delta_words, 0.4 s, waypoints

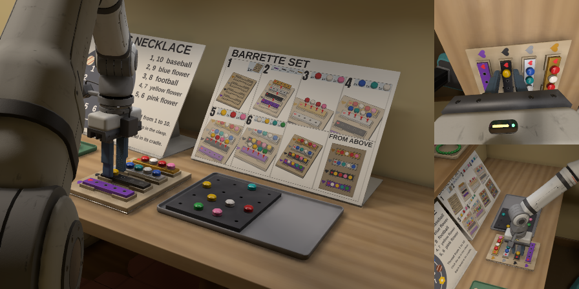R -181 377 951, 0 100 -1, 49 1 87, 29. Camera 419, 2 31 95, 100 -8 0

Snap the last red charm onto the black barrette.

R right 23 up 26 near 8 tipaway 0
